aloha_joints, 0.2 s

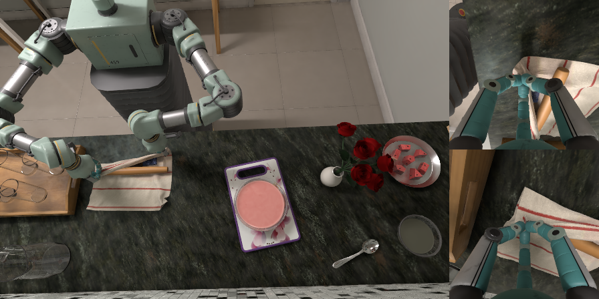R joints 87 34 -88 100 -128 110 122, 505 -155 955, 0 0 -100, 3 100 0, 1, tips 0 -6 147, 7 6 147, -8 6 147. L joints 92 32 -94 117 -123 104 89, 425 112 958, 0 0 -100, 80 60 0, 0, tips 0 2 145, 3 -7 145, -9 -7 143. Torso joints 384. Base. Camera 799 378 1899, -36 -2 -93, 6 100 -4
[1.601, 0.560, -1.649, 2.040, -2.150, 1.819, 1.554, 0.00, 0.000, 0.002, 0.145, 0.003, -0.007, 0.145, -0.009, -0.007, 0.143, 1.520, 0.592, -1.540, 1.742, -2.237, 1.925, 2.128, 0.01, 0.000, -0.006, 0.147, 0.007, 0.006, 0.147, -0.008, 0.006, 0.147, 0.384, 0.000, 0.000, 0.000]

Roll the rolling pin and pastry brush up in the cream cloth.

[1.618, 0.548, -1.660, 1.907, -2.124, 1.808, 1.436, 0.16, 0.000, -0.019, 0.130, -0.022, 0.012, 0.121, 0.012, 0.007, 0.126, 1.519, 0.591, -1.541, 1.742, -2.238, 1.924, 2.129, 0.24, 0.000, 0.021, 0.129, -0.023, -0.013, 0.120, 0.024, -0.014, 0.119, 0.384, 0.000, 0.000, 0.000]
